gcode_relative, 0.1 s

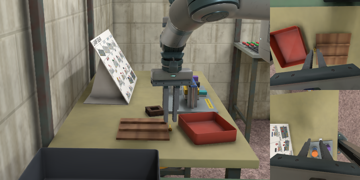R 425 -401 169, 0 0 -100, -97 23 0, 39. L 485 172 46, 0 0 -100, 99 13 0, 17. Base. Camera 562 1195 454, 4 -96 -29, -100 -4 0

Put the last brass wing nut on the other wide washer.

T2 G91 G1 X0.2 Y-0.1 Z-0.4 A0.0 B0.0 C-0.5 S17.5
